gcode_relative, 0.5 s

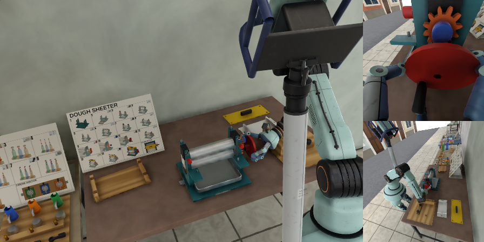R 382 72 78, -15 93 -34, 86 -5 -51, 81, tips 0 -33 143, 73 40 138, -28 9 143. Base. Camera -491 597 978, 80 -21 -57, -31 -95 -10

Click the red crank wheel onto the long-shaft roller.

G91 G1 X-0.3 Y17.7 Z0.0 A0.0 B0.0 C0.0 S66.2
